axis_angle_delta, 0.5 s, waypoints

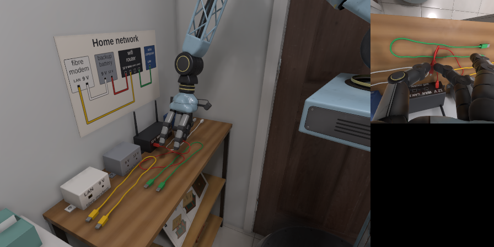R 582 211 76, -5 22 -97, -26 94 23, 5, tips 0 -15 175, 30 95 176, 0 13 177, -30 95 176. Camera 55 731 483, 63 -65 -43, -72 -69 -2

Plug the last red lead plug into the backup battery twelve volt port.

position: 0.7 14.2 -1.5; rotation: 0.12 0.04 0.99 9.2; gripper: 0.0; thumb: 0.0 2.6 -1.4; index: 0.0 0.1 0.0; middle: 0.0 -3.8 -2.2; ring: 0.0 0.0 0.0
